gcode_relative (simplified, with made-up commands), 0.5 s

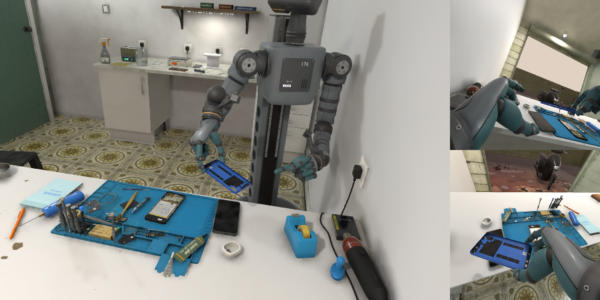R 403 -349 118, 32 29 -90, 56 -83 -7, 42, tips 15 9 124, 15 87 125, 6 45 63, -10 42 56, -22 42 51. L 425 -127 101, 21 -96 -20, -83 -6 -56, 56, tips 15 2 124, 15 -95 125, 6 -43 75, -10 -40 66, -22 -39 60. Camera 1206 -467 558, -88 17 -43, 16 99 5

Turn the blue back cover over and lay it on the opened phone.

T1 G91 G1 X7.8 Y19.5 Z11.4 A-2.3 B-7.0 C19.1 S26.5
T2 G91 G1 X0.0 Y0.0 Z0.0 A0.0 B0.0 C0.0 S56.3
